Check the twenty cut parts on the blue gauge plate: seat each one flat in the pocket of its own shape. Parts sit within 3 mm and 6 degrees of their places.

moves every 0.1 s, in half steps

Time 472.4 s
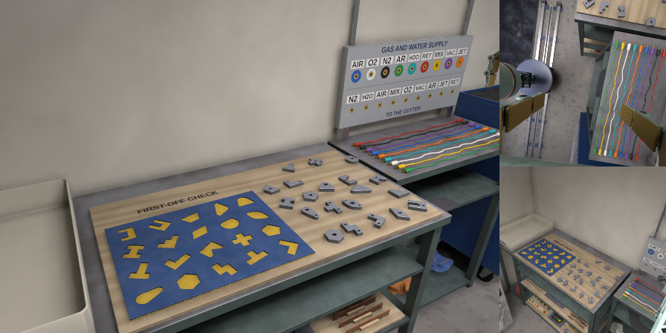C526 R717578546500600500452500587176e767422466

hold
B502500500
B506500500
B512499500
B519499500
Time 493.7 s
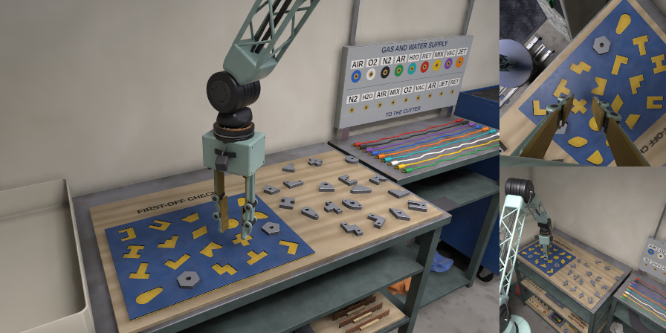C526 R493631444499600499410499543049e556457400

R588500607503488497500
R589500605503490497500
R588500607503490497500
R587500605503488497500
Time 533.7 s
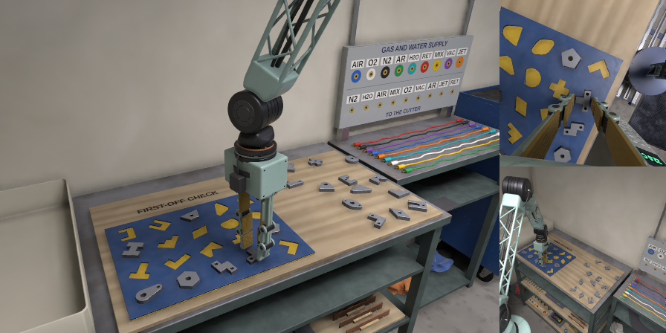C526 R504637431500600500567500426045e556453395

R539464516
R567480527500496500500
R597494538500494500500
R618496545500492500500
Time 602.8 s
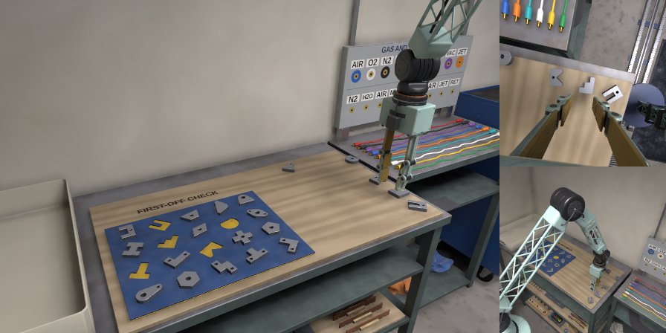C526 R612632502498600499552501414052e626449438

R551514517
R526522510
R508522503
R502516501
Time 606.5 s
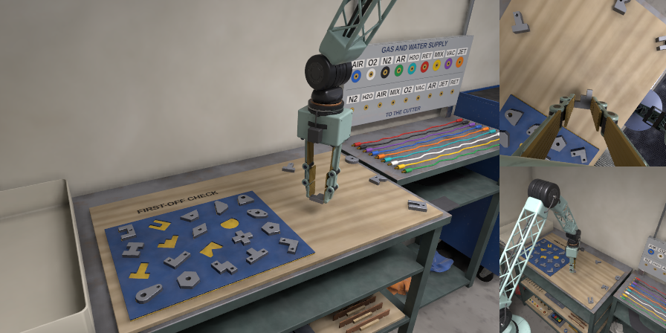C526 R547630479502600500581498442041e588450422

R362500458499478504500
R363500456498478506500
R360502457500478506500
R361500455500478506500
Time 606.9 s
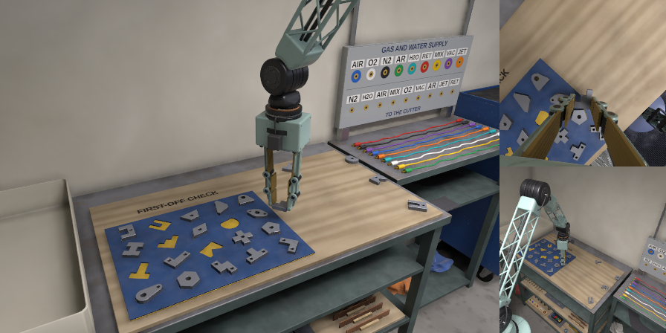C526 R519630468502600500589498455041e572454415

R361500455499476504500
R363500456499476504500
R362500458499478504500
R362500458500478506500
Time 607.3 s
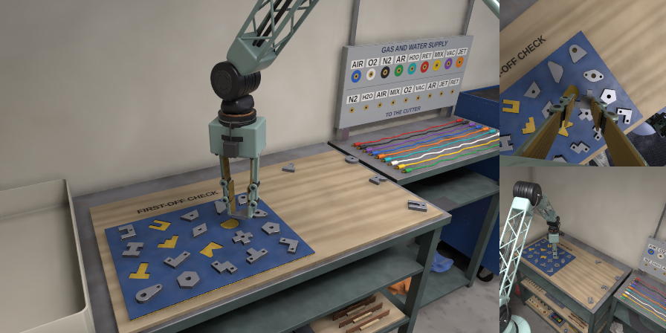C526 R491630458503600500595498470041e556461408

R362502458500478506500
R363500456500478504500
R364500458500478504500
R370504461499478504500
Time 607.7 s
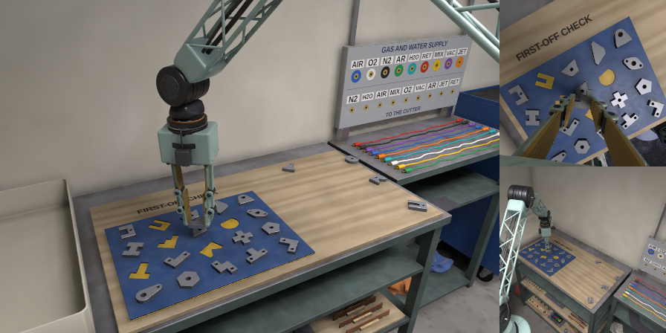C526 R464630448503600500599498486041e542470400

R389512466498482506500
R412522474500486506500
R446530484500492506500
R472532494500496504500
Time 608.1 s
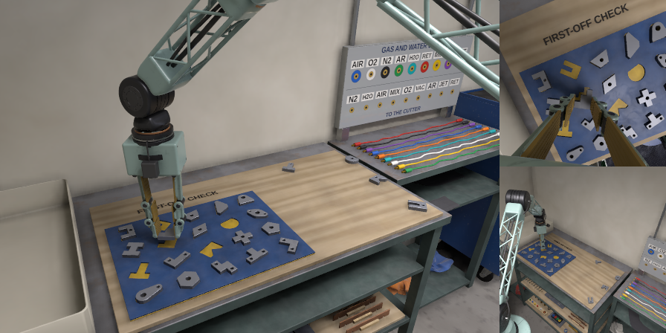C526 R448634442502600500600498494041e531480397

R493528502
R499516502
R502506501499500502500
hold
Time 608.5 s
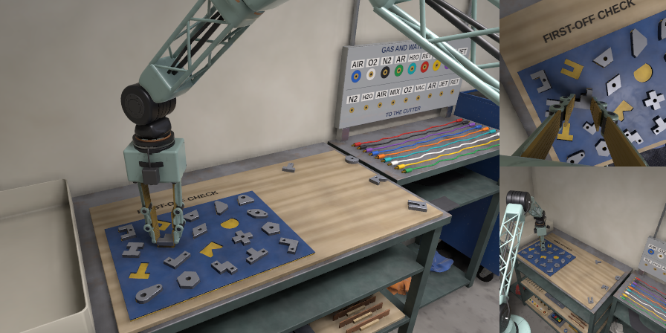C526 R448638442500600500600500495041e530482397

hold
R501502503
R501506503
R499510502
R500510500
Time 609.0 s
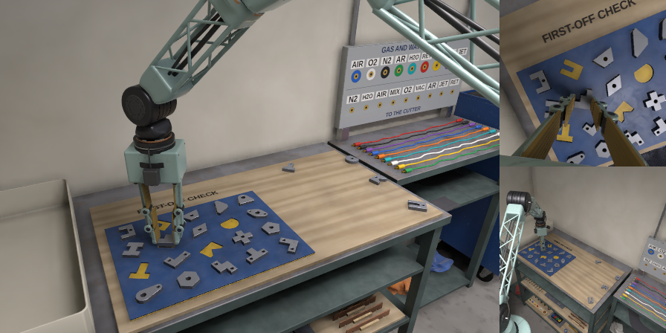C526 R448639443500600500600500495041e530483398

R500508500
R500506500
hold
hold
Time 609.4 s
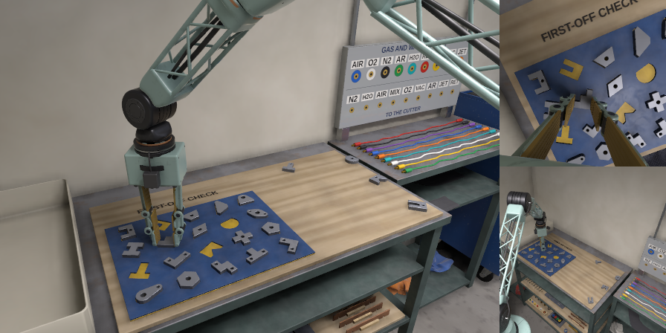C526 R448640443500600500600500494041e529483398

hold
R501500498500500500510
R501500498500500500508
hold
hold
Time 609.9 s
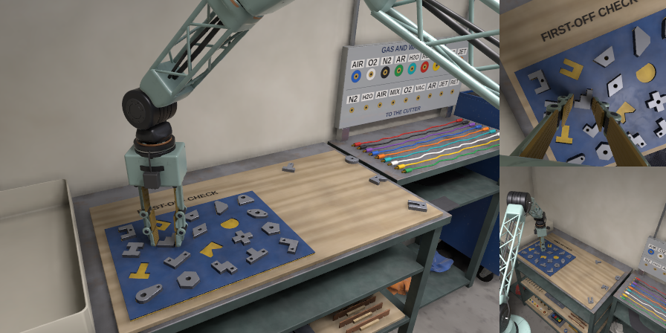C526 R448640443500600500600500494049e529483398

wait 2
R499496502
R499488502
R504474501
R508460503
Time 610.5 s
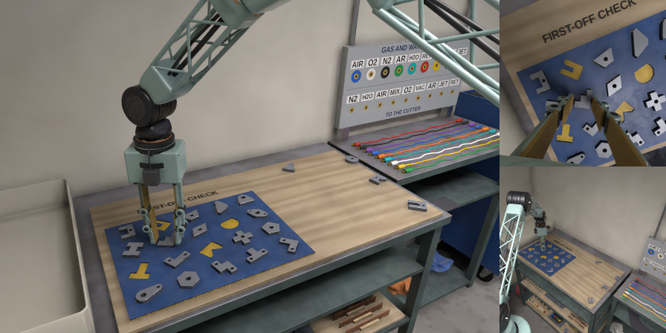C526 R448638443500600500600500495049e530482398

R524458511500496500511
R545470523500494500500
R572488535500492500500
R596498546500488500500
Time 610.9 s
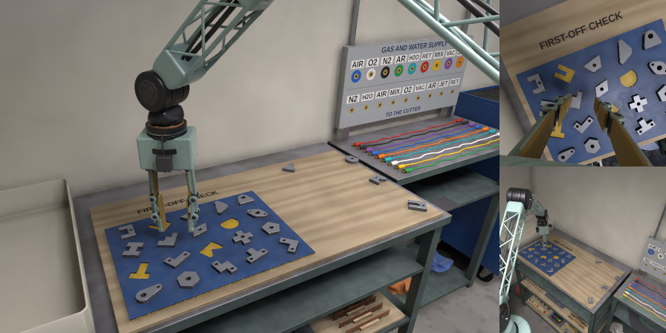C526 R456632447500600500600500498060e537475399

R612498554498486499500
R620498557499486497500
R620498557499486497500
R622500558501486498500
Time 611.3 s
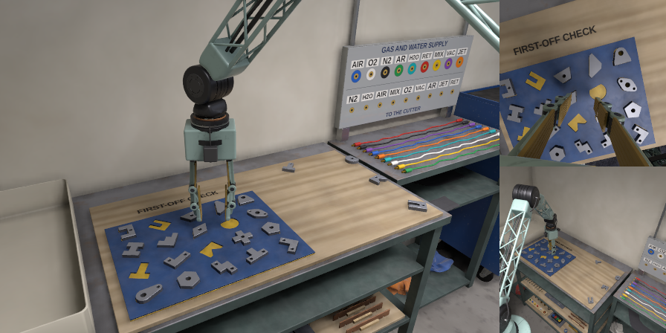C526 R480632459499600500600501508060e550467407

R621500559501486496500
R622500558500486496500
R620500557500486496500
R621498559501486496500
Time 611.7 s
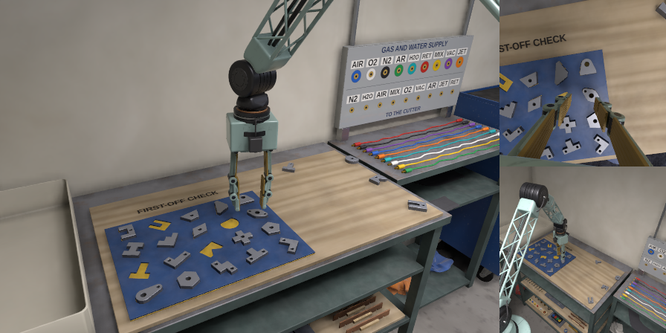C526 R504631472498600500598502518060e563461416

R620500557501486496500
R620500557501484496500
R620500557500484496500
R620500557500486496500
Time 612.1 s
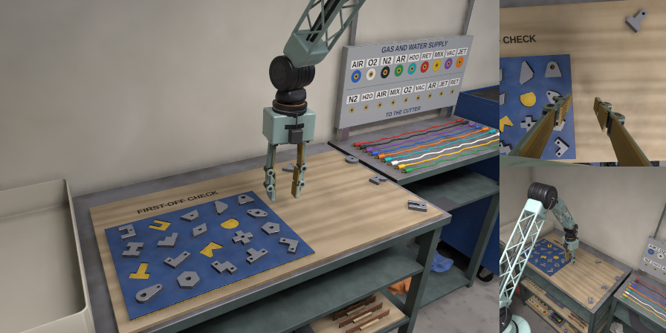C526 R528631485498600500596502529060e577458424

R621500559501486496500
R621500559501486496500
R619500559501486496500
R619500559501486496500
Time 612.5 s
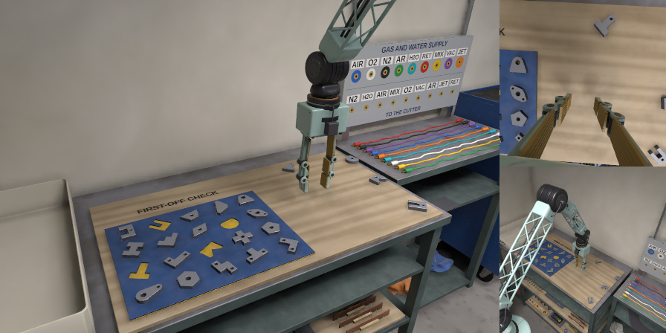C526 R553631498499600499592502539060e592457432

R620500557501486496500
R621500559501486496500
R619500559501486496500
R619500559501486496500
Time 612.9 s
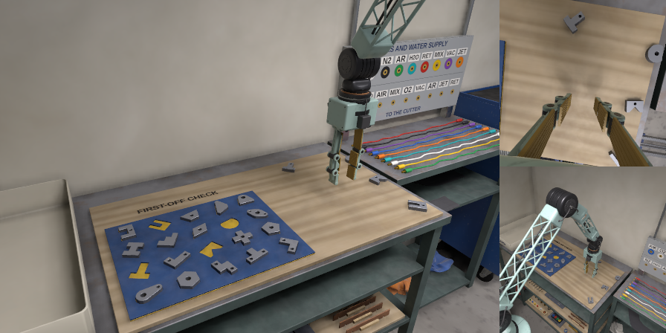C526 R577631510499600499587502548060e606457440

R619500559501486496500
R618500556501486496500
R605502551503488497500
R587504543503490497500
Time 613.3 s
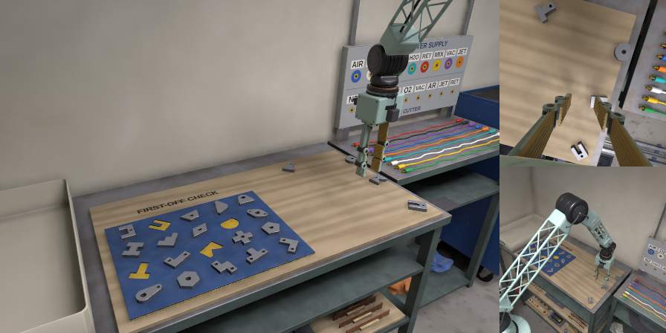C526 R600631522499600499582502557060e620459447

R559510530501494496500
R534518519501496496500
R514522509
R502520501
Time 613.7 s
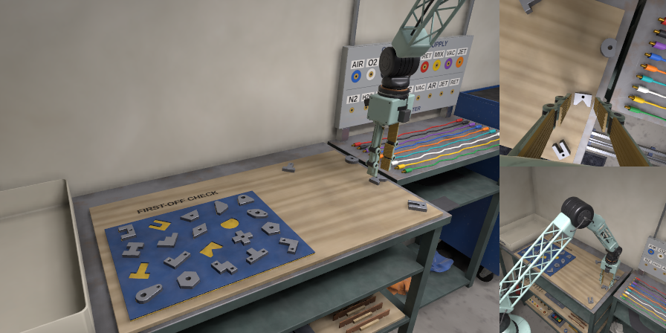C526 R609634527499600499580501560060e625462451

R498512499
hold
hold
hold
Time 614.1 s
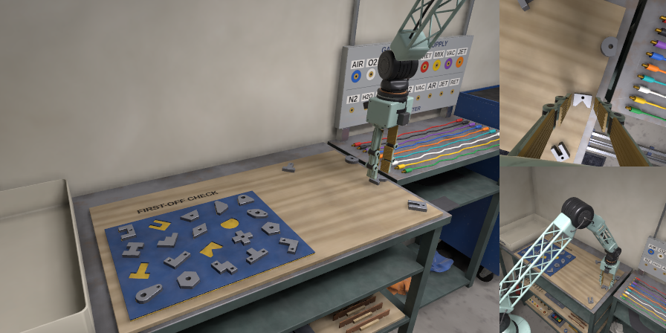C526 R609636527500600500580500560060e624463451

R501508498
R501518498
R501524498
R500520500
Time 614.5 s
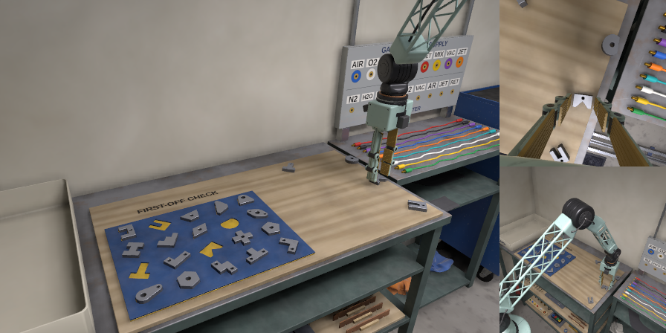C526 R609639527500600500580500560060e624464452

R500512500
R500506500500500500481
hold
R500500500
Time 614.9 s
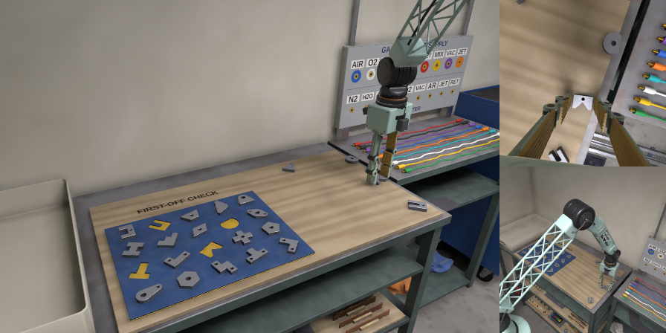C526 R609641527500600500580500560054e624465453

hold
hold
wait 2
R500494500
R500482500
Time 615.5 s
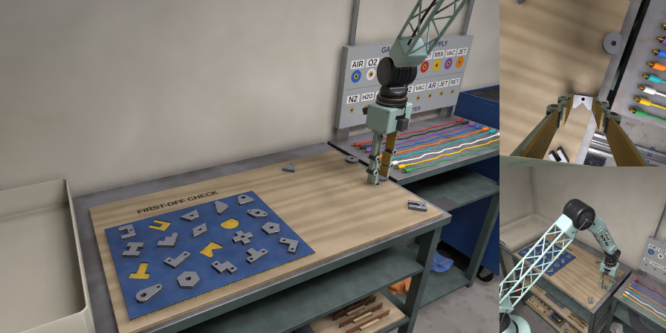C526 R609641527500600500580500560049e624465453

R494462498500500500490
R488448493500498500500
R465450479500496500500
R443466464500496500500
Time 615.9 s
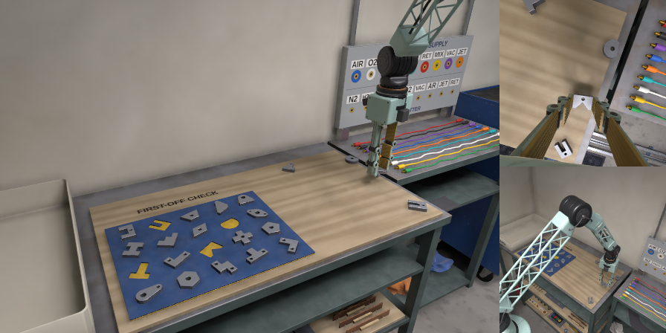C526 R606632525500600500579500561049e623459448

R415484447500494500500
R396496434498492499500
R386500428498492499500
R384498427497492501500
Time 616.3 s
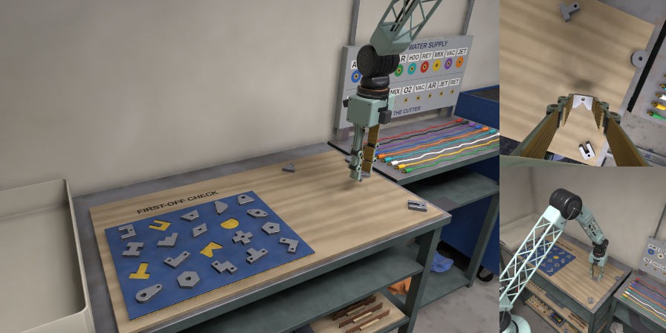C526 R586630512501600501577498564049e611455440

R382500427497490503500
R382500427499490504500
R382500427499492504500
R382498427499492504500
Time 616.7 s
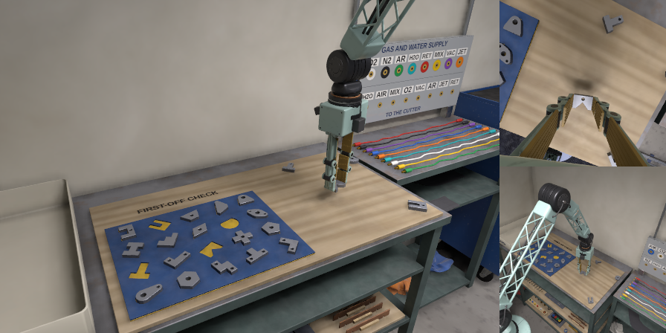C526 R563630496501600502572498569049e596453430

R382498427497492503500
R382500427497490503500
R382500427497490503500
R384500427497492503500
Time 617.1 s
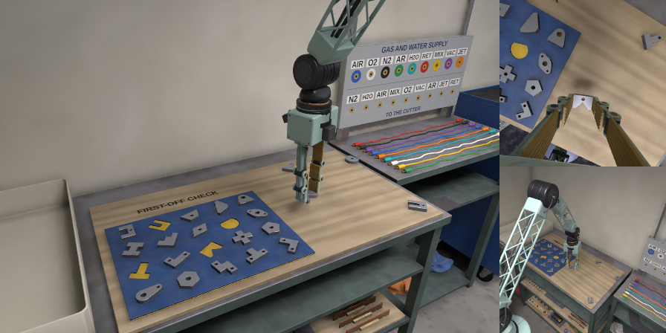C526 R539630480501600501568498574049e582452421

R382500427497492503500
R382500427499492504500
R381500429499492504500
R382498427499490504500
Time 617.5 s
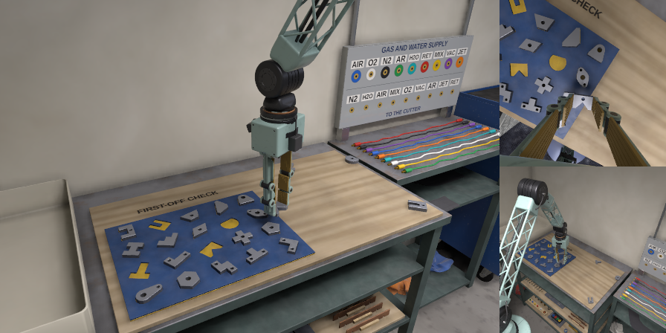C526 R516630464502600501563498577049e568454411

R382500427497490503500
R380500426497492503500
R383502429497492503500
R387502431499492504500
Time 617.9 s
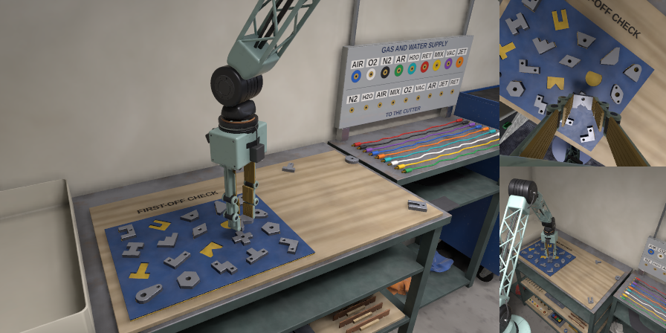C526 R493630448502600501558498581049e555458401

R404510443498492506500
R425520455498494506500
R455530473
R475534487
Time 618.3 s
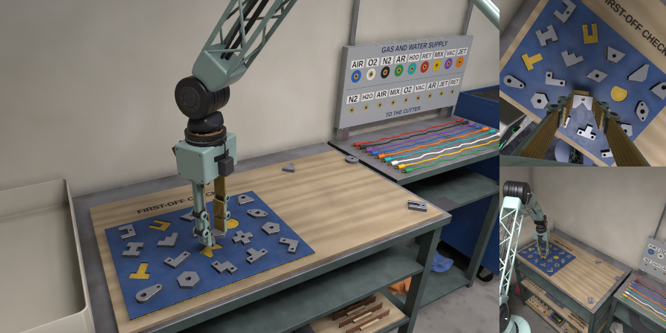C526 R477633438502600501555499584049e545463395

R491528497
R499514502
R501504503
hold
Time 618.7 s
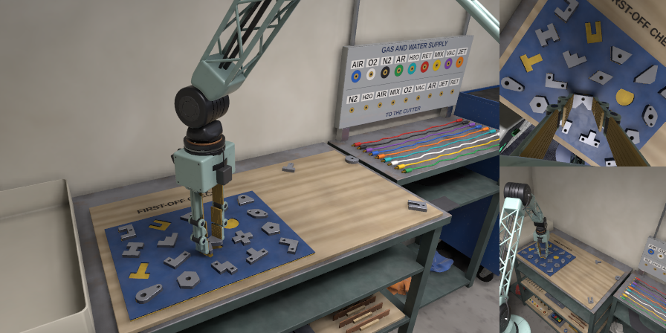C526 R476637437500600500555500584049e544465396

hold
hold
R501504498
R503506499
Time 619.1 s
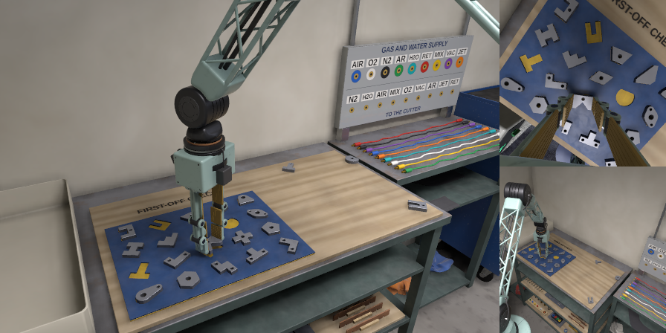C526 R476638437500600500555500584049e543465396

R503510499
R500508500500498500500
R500508500
R500506500
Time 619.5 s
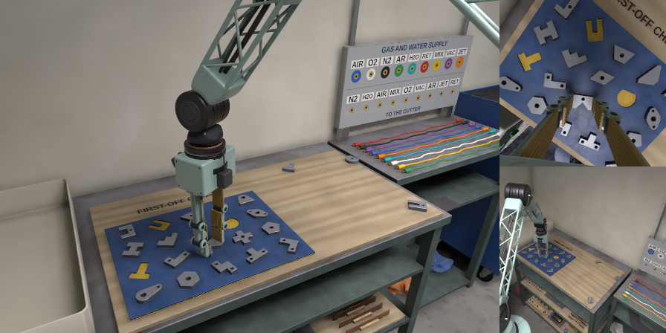C526 R476640437500600500554500584049e543466397

hold
hold
R500502500500500500510
R500502500500500500508
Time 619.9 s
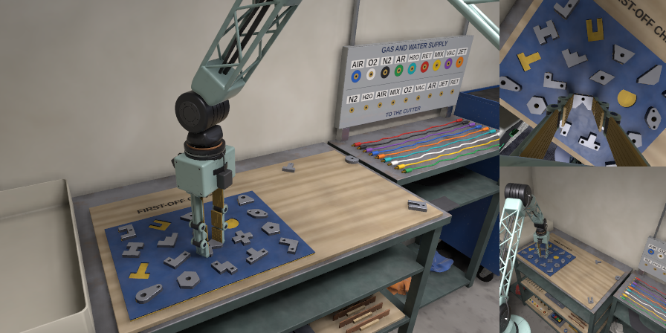C526 R476640437500600500554500584052e542467397

hold
hold
R500498500
R500492500
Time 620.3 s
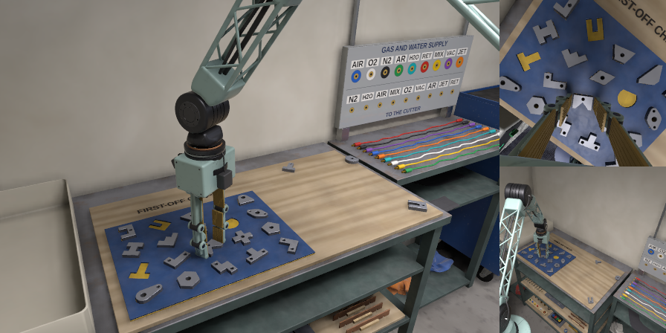C526 R476640437500600500554500584057e542467397

R500482500
R506466500
R514456503500500500491
R538462512500498500500
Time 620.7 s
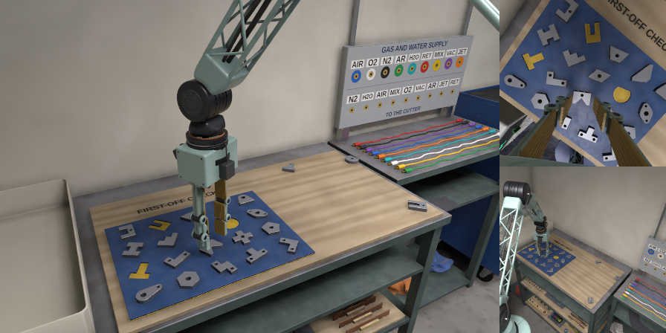C526 R478633437500600500554500584052e546463395

R563478519
R595496526500496500500
R613498533500494500500
R629500537501494498500
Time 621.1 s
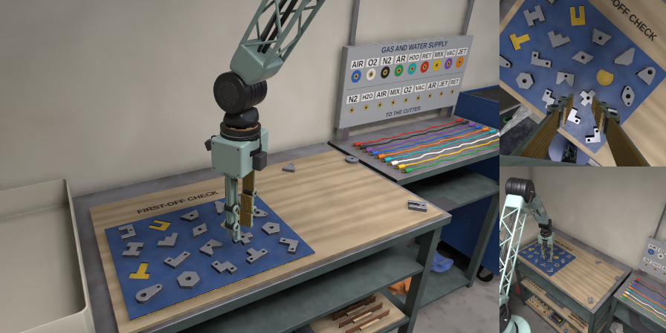C526 R498632444499600500551500586048e556456399

R631498538499494497500
R632500536500494496500
R633498538500494496500
R633500538500492496500
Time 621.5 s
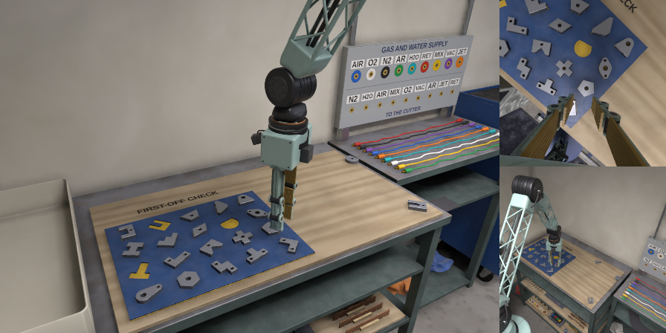C526 R525631452498600500547501588048e571449406

R633500538500492496500
R631500538501494496500
R633500538501494496500
R633500538500494496500
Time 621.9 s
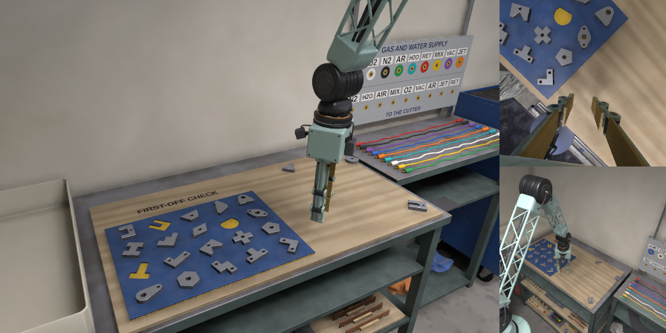C526 R551631461498600500543501590048e586445413

R633502538500494494500
R631502538500494494500
R634498536502494494500
R635500539501492496500
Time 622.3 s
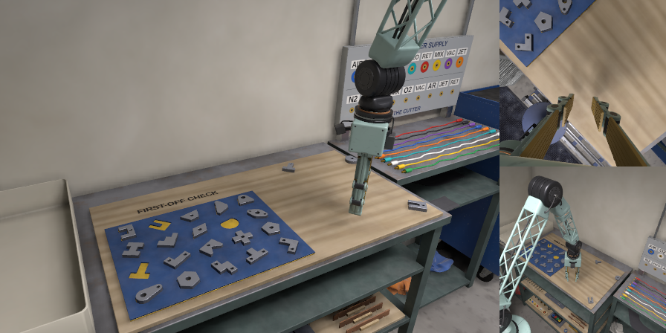C526 R578631470498600500539501592048e602443420

R633500538501492496500
R633500538500494494500
R631500538500494494500
R631500538502494494500
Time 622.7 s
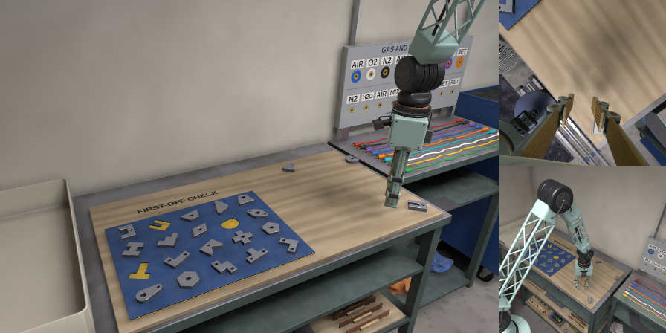C526 R604631478498600500534501594048e619442426

R627502536501494496500
R608502531
R585506525500496494500
R552516515
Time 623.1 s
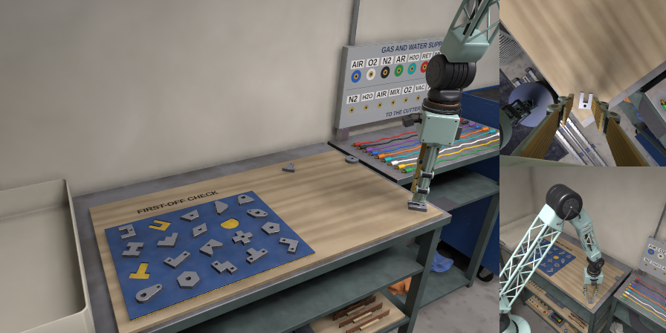C526 R625632485498600499531501595048e634442431

R526524510
R509522505
R502514501
R500506500
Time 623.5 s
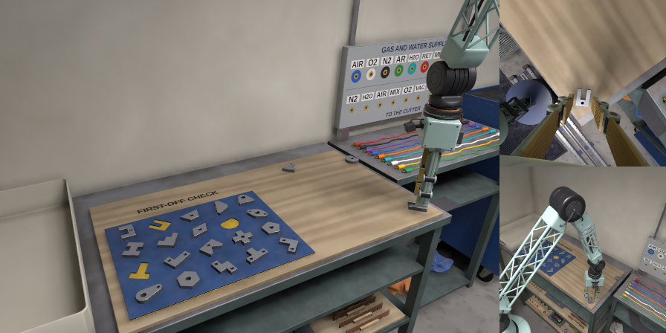C526 R627636485500600500531500595048e634445434

hold
hold
hold
R499510502
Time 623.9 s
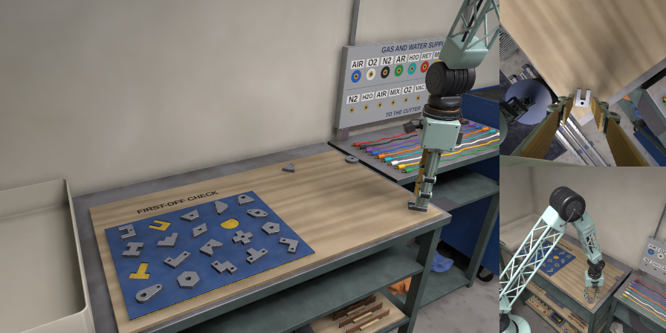C526 R627636486500600500531500595048e634445434

R499518502
R499524502
R498520499
R500514500
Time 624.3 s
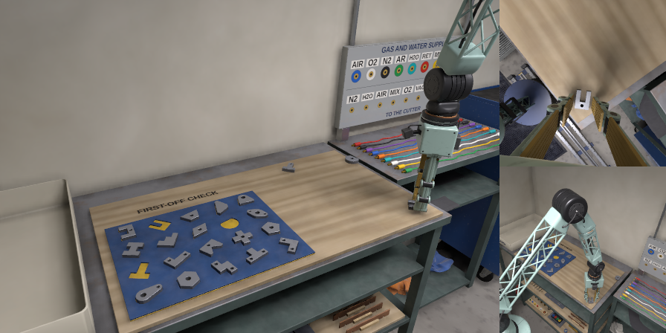C526 R626640486500600500531500595048e633448438

R500508500500500500481
hold
hold
hold
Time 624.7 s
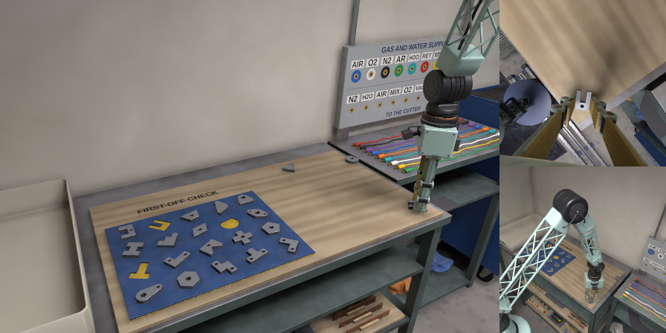C526 R626641486500600500531500595037e633449438

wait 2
R500498500
R500492500
R498482499
R494462500
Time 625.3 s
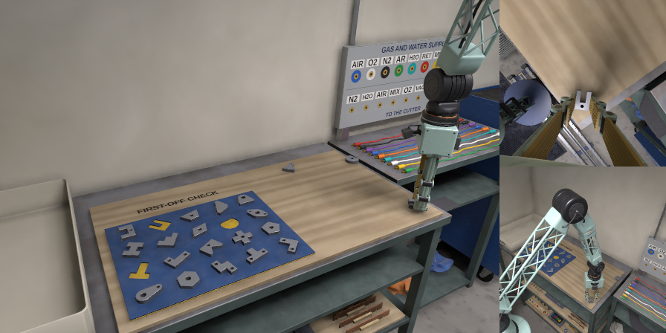C526 R626639486500600500531500595037e633448437

R485448499
R461450496
R434468495
R400486493
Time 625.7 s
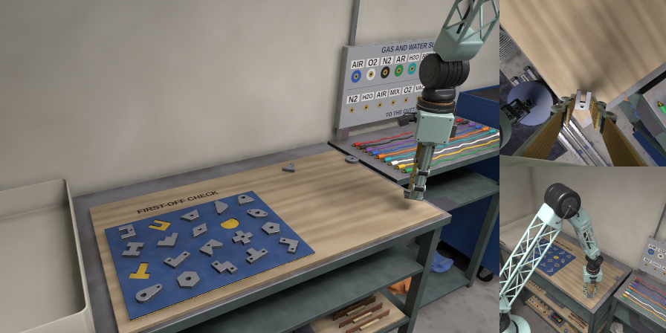C526 R619630485500600500531500595037e630442430

R378494489
R366500489
R362502487
R362500487
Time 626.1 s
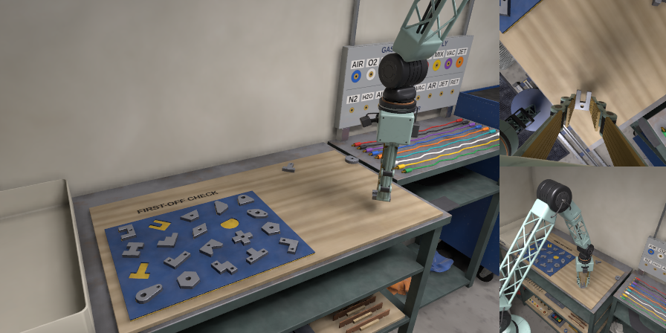C526 R593630482503600500531499595037e612443426

R361500485
R362500487
R362502487
R359500489
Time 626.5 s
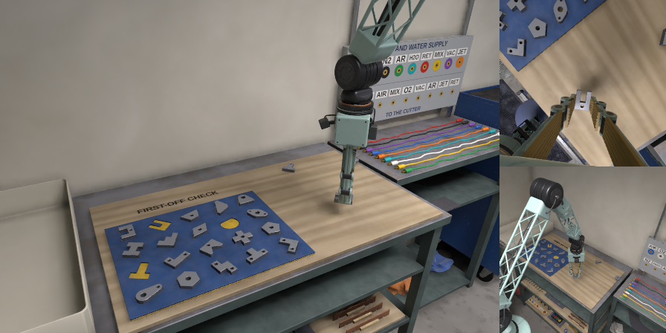C526 R565630478503600500531499595037e596447422

R359500489
R361500489
R362502487
R362500487
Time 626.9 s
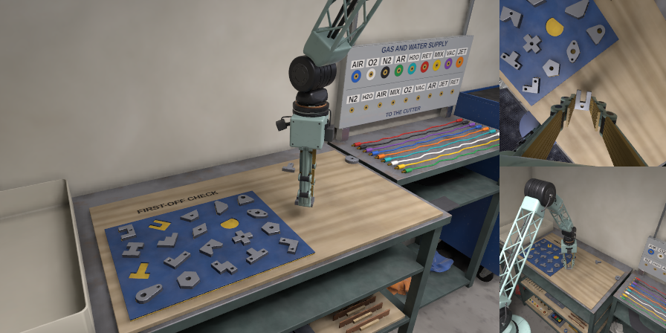C526 R537630475503600500531499595037e580452418

R359502489
R361500489
R362500487
R360500487
